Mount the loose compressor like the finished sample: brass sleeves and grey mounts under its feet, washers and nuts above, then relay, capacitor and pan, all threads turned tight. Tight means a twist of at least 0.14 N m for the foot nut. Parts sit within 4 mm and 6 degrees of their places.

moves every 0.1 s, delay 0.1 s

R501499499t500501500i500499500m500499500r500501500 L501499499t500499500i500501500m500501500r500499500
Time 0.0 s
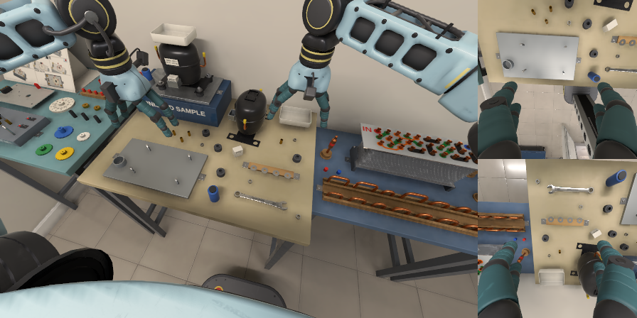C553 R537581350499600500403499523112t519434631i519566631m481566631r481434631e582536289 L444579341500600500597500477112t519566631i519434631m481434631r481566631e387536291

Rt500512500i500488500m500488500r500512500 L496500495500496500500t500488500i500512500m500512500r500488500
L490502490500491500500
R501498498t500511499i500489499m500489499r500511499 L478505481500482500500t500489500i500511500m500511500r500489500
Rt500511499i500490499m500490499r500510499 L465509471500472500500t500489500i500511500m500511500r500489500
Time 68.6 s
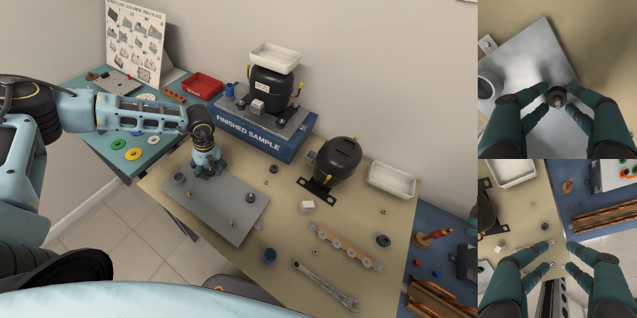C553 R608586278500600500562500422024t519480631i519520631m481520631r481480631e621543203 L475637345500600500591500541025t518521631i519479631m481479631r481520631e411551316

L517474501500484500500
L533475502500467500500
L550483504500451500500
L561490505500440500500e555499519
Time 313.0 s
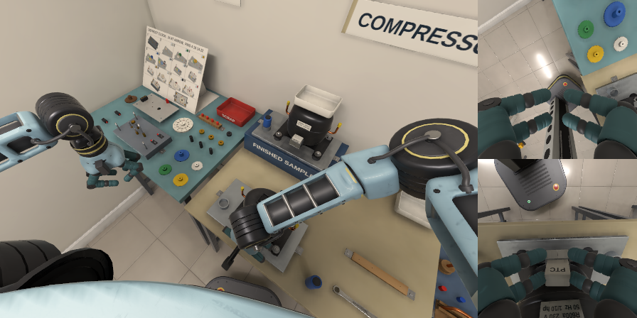C553 R505650291501599511421494561024t518480609i519520609m481522610r481479610e569556295 L421614323499600500590501544014t519515609i519485609m481485609r481515609e375556262

Rm500477482
hold
Rm500476482
hold
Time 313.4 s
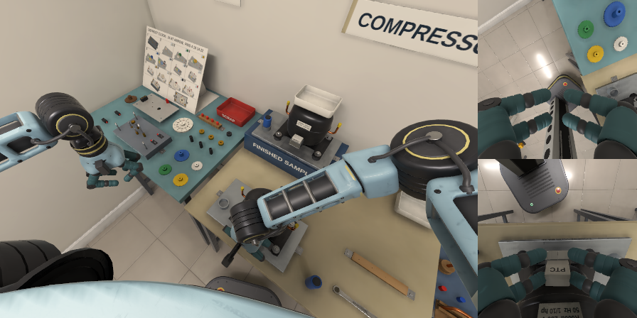C553 R505651291501600507421496561024t518480609i519520609m481522610r481479610e569556295 L421614323499600500590501544014t519515609i519485609m481485609r481515609e375556262

Rm500476481r500524481
R501501499498500500500
R501503500495500500500
R501506501493500500500
R501508501m500475480r500524480
R501509500496500501500
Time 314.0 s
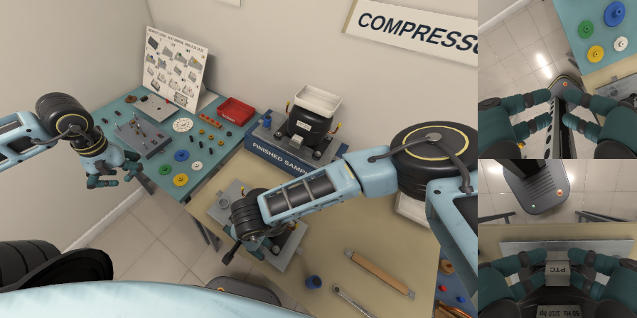C553 R505651291501600504421498561024t518480609i519520609m481522610r481479610e570557295 L421614323499600500590501544014t519515609i519485609m481485609r481515609e375556262

R501507500
R501505499r500525480
hold
Rr500525479
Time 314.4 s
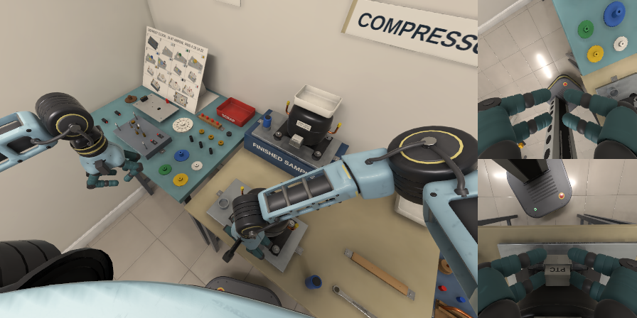C553 R505654292501600500421501561024t518480609i519520609m481522610r481479610e570559294 L421614323499600501590501544014t519515609i519485609m481485609r481515609e375556262

Rm500475479
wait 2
Rt500493502i500507502m500479484r500521484
R501499499t500493503m500480485r500520485
Rm500481486r500519486
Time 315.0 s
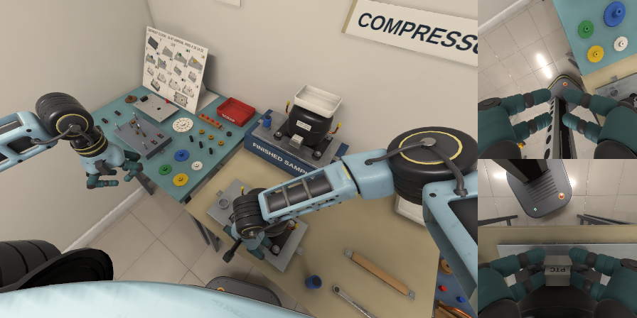C553 R505654292500600500421501561030t518477610i519523610m481522610r481478610e570559294 L421614323499600500590501544014t519515609i519485609m481485609r481515609e375556262

R501498499
R501491499m500482487r500518487
R500481499m500483488r500517488
R500464500r500516488
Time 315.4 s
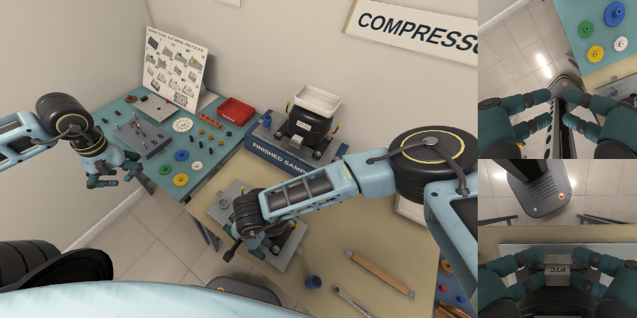C553 R505653292500600500421500561037t518473611i519526611m481522610r481478610e570559294 L421614323499600500590501544014t519515609i519485609m481485609r481515609e375556262

R501450500m500484489r500516489
R501440500m500485490r500515490
R501435499r500514490
R500434499m500486491r500514491
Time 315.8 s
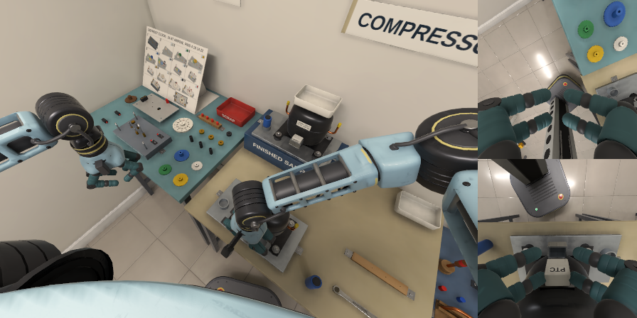C553 R505638292500600500421500561037t518473611i519526611m481522610r481478610e573551294 L421614323499600500590501544014t519515609i519485609m481485609r481515609e375556262

R500437499m500487491r500513491
R500456499m500488492r500512492
Rm500489493
R501492499r500511493
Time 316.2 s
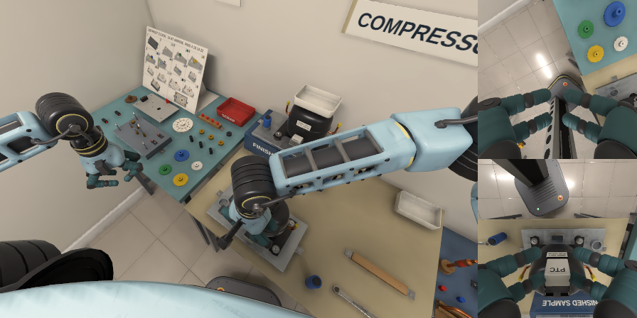C553 R505620292500600500421500561037t518473611i519526611m481522610r481478609e577541293 L421614323499600500590501544014t519515609i519485609m481485609r481515609e375556262

Rm500490494r500510494
Rm500491495r500509495
hold
Rm500492496r500508496
Rm500493496r500507496
Rr500506497
Rm500494497 B500499501
Rm500495498r500505498 B499498501
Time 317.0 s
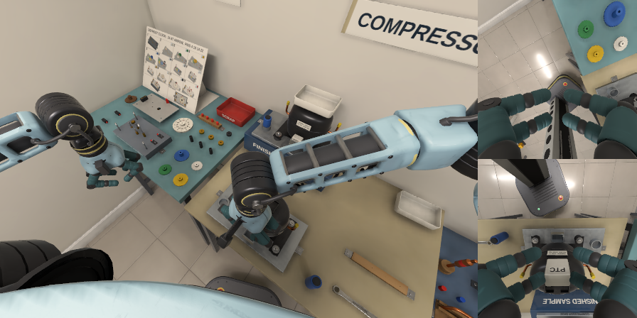C553 R505619292500600500421500561037t518473611i519526611m481523610r481477609e577540292 L421614323499600500590501544014t519515609i519485609m481485609r481515609e375556262

R501499499500501500500m500496498r500504498 B499496502
R501499498m500497498 B499495503
Rr500503499 B498493505
Rm500498499r500502499 B498492505
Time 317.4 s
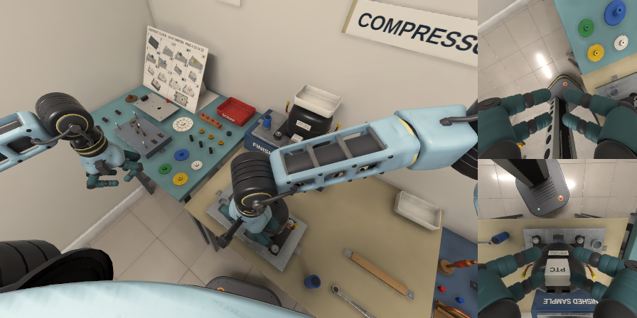C553 R505619292501600500421501562037t518473611i519526611m481523610r481477610e578540292 L421614323499600500590501544014t519515609i519485609m481485609r481515609e375556262

Rm500498499 B498491506
Rm500499500r500501500 B498491506
Rr500501500 B497491507
Rm500499500r500499500 B497490507
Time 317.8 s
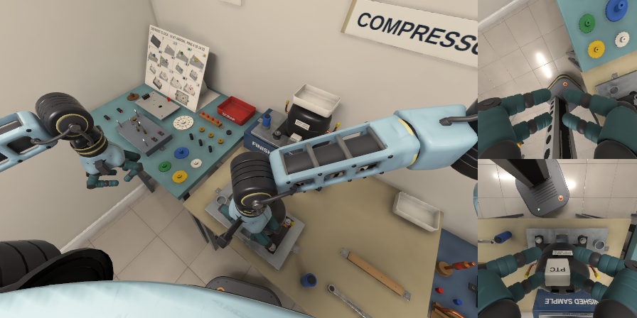C553 R505619292500600500421501562037t518473611i519526611m481523610r481477610e578540292 L421614323499600501590501544014t519515609i519485609m481485609r481515609e375556261

Rm500501500r500499500 B497490506
Rr500499500 B498490506
B498491506
Rm500502501r500498501 B498492506
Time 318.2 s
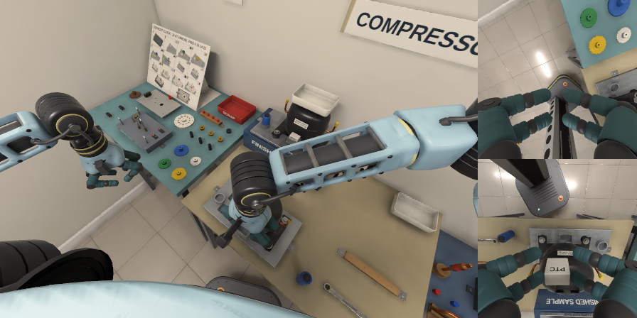C553 R505619292501600500421501562037t518473611i519526611m481525610r481475610e577540292 L421613323499600501590501544014t519515609i519485609m481485609r481515609e375556262

B498493505
Rm500502501 B498494504
B499495503
hold
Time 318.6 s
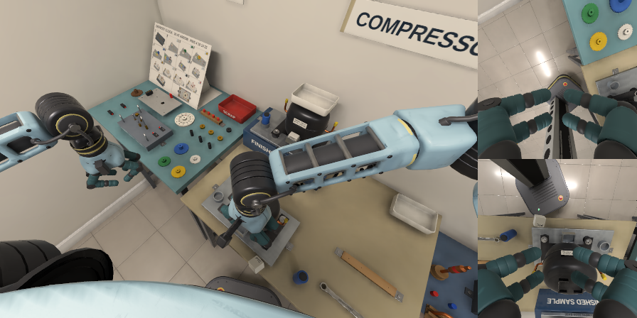C553 R505619292501600500421501562037t518473611i519526611m481526611r481474611e577540292 L421614323499600500590501544014t519515609i519485609m481485609r481515609e375556262

B500499501
hold
B499499501
B499498501
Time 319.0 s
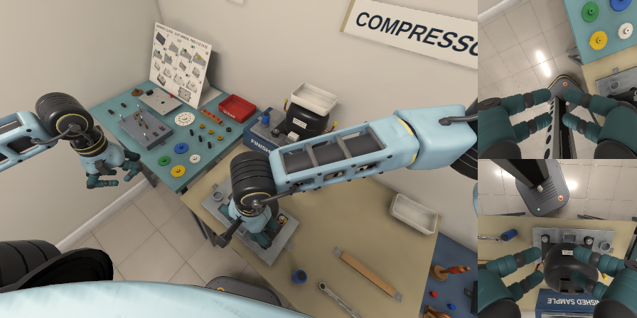C553 R505619292500600500421501562037t518473611i519526611m481527611r481474611e577540292 L421614323499600500590501544014t519515609i519485609m481485609r481515609e375556262

L501499498500500500500 B499497502
B499496503
B499495503
L501499499 B499494503
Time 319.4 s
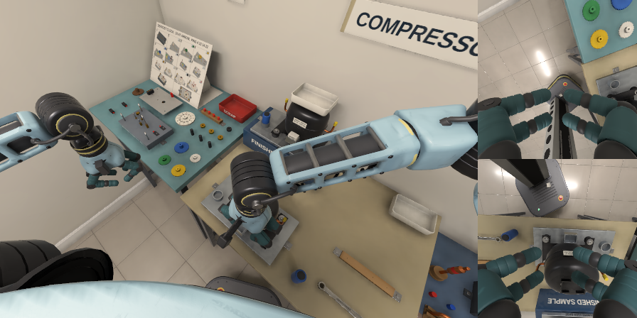C553 R505619292500600500421501562037t518473611i519526611m481527611r481474611e577540292 L421614323499600500590501544014t519515609i519485609m481485609r481515609e375556262

B498493504
B498493505
B498492506
B498491506
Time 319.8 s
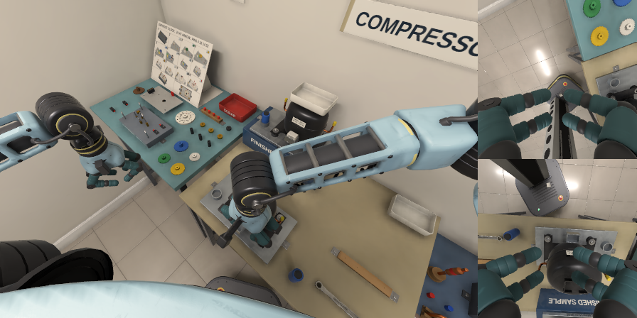C553 R505619292500600500421501562037t518473611i519526611m481527611r481474611e577540292 L421614323499600500590501544014t519515609i519485609m481485609r481515609e375556262

B497491506
B497491506
B498490506
B498490507
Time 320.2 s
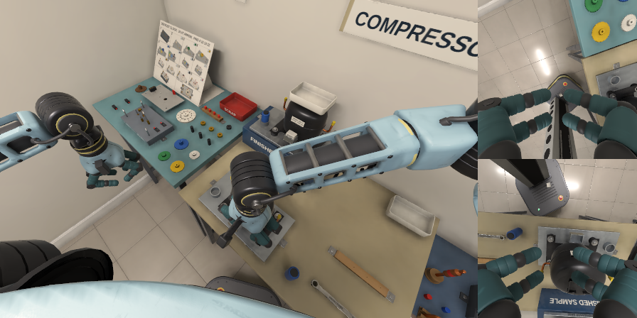C553 R505619292500600500421501562037t518473611i519526611m481527611r481474611e577540292 L421613323499600500590501544014t519515609i519485609m481485609r481515609e375556262

B497490507
B497489507
B497489507
B497490507
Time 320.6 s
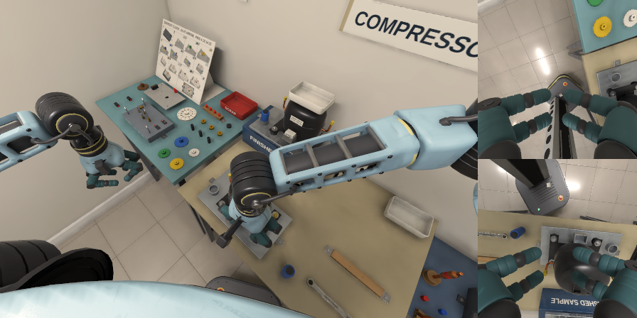C553 R505619292501600500421501562037t518473611i519526611m481527611r481474611e577540292 L421614323499600500590501544014t519515609i519485609m481485609r481515609e375556262

B497490507
B498490506
B498491506
B498491506
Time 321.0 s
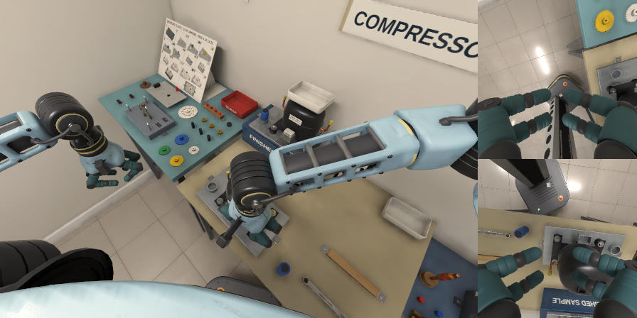C553 R505619292501600500421501562037t518473611i519526611m481527611r481474611e577540292 L421614323499600500590501544014t519515609i519485609m481485609r481515609e375556262

B498492506
B498492505
B498493505
B498494504
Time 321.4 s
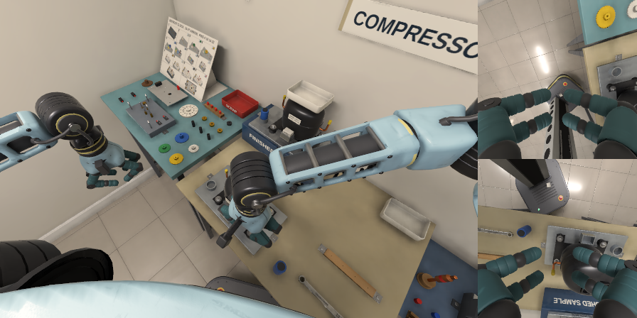C553 R505619292500600500421501562037t518473611i519526611m481527611r481474611e577540292 L421613323499600500590501544014t519515609i519485609m481485609r481515609e375556262

B498495503
B499495503
B499496503
hold
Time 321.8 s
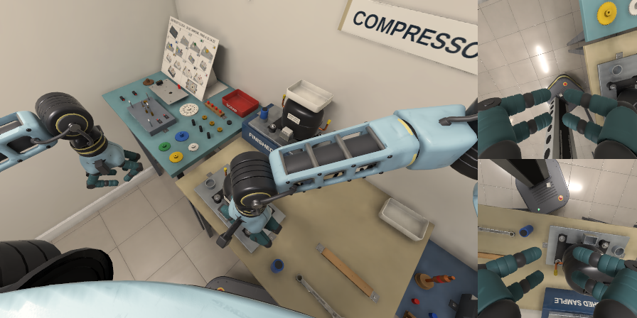C553 R505619292501600500421501562037t518473611i519526611m481527611r481474611e577540292 L421614323499600500590501544014t519515609i519485609m481485609r481515609e375556262

B500498501
hold
hold
hold
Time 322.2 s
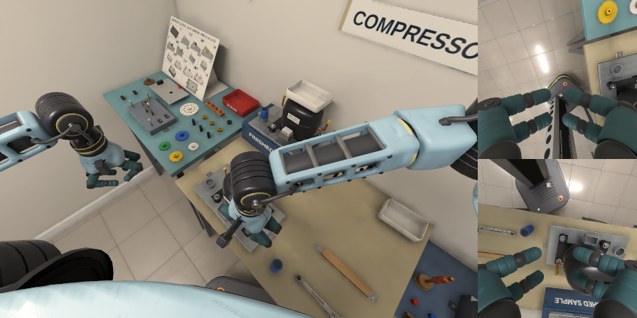C553 R505619292501600500421501562037t518473611i519526611m481527611r481474611e577540292 L421614323499600500590501544014t519515609i519485609m481485609r481515609e375556262

hold
hold
hold
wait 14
B494504500
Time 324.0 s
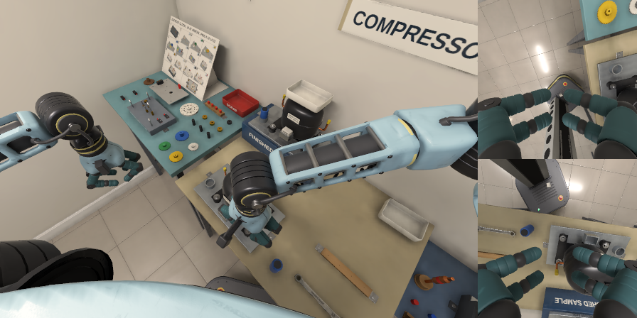C553 R505619292501600500421501562037t518473611i519526611m481527611r481474611e577540292 L421613323499600500590501544014t519515609i519485609m481485609r481515609e375556262

B483511500
B471520500
B462527500
B455531500
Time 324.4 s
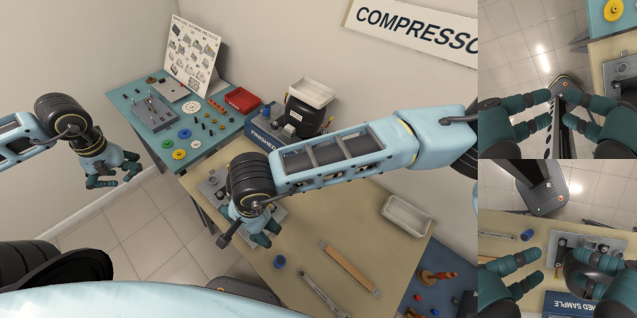C553 R504619291500600499421500562037t518473611i519526611m481527611r481474611e575540290 L420613322498600500590502544014t519515609i519485609m481485609r481515609e372556259

B452533500
B453532500
B458529500
B466523500
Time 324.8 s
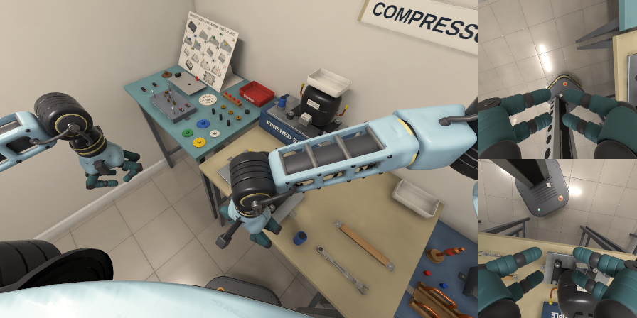C553 R505619293501600500421501562037t518473611i519526611m481527611r481474611e578540293 L421614323499600500590500544014t519515609i519485609m481485609r481515609e376556263

B477516500
B489507500
hold
hold
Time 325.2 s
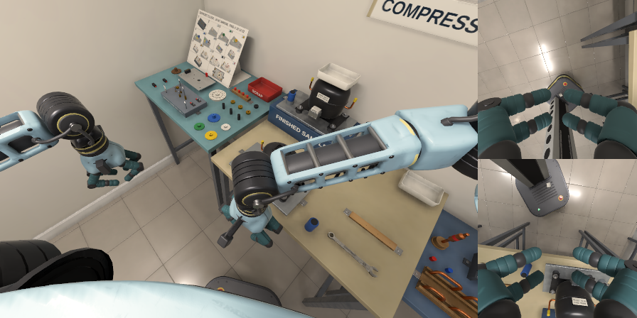C552 R506619293501600500421501562037t518473611i519526611m481527611r481474611e579540293 L422613324499600501590500544014t519515609i519485609m481485609r481515609e376556264

hold
hold
hold
hold
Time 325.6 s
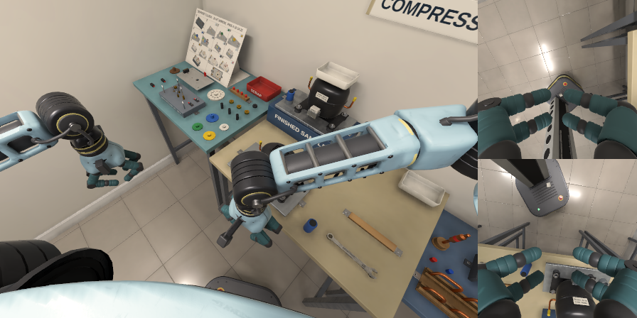C553 R505619292500600499421501562037t518473611i519526611m481527611r481474611e576540292 L420613323499600500590501544014t519515609i519485609m481485609r481515609e374556261

hold
hold
hold
hold
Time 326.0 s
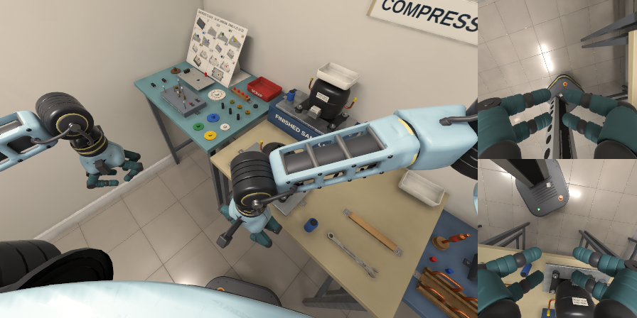C553 R505619293501600500421501562037t518473611i519526611m481527611r481474611e577540292 L421614323499600500590501544014t519515609i519485609m481485609r481515609e375556262

hold
hold
R501501499 L501501499
R501504499e500505500 L501504499e500504501
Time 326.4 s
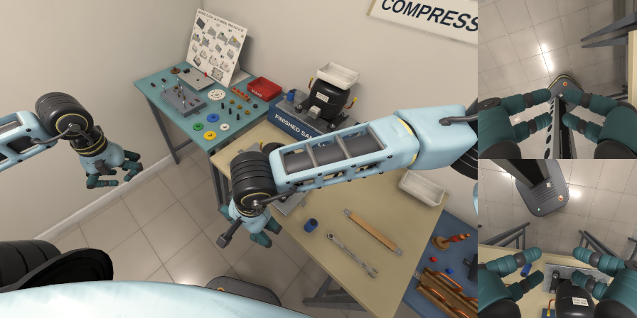C553 R505619292501600500421501562037t518473611i519526611m481527611r481474611e577540292 L421613323499600500590501544014t519515609i519485609m481485609r481515609e375556262

R501508499e500509500 L501508499e500509501
R501513499e500514500 L501512499e500514500
R501517499e500518500 L501516499e500518500
R501522499e500522500 L501521499e500522501
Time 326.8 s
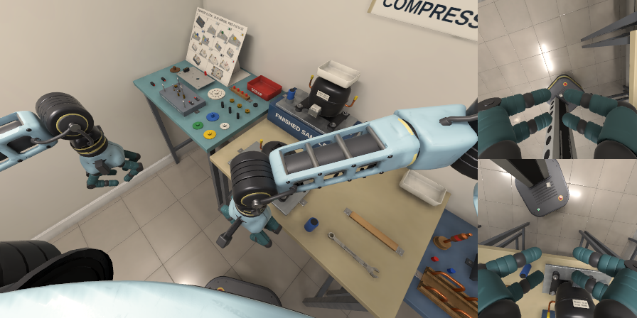C553 R505619292500600500421501562037t518473611i519526611m481527611r481474611e577540292 L421614323499600500590501544014t519515609i519485609m481485609r481515609e375556262

R501527499e500527500 L501526499e500526501
R501531499e499530500 L501530499e500529501
R501534499e499533501 L501534498e500530500
R500532499e499531501 L500532498e500528500
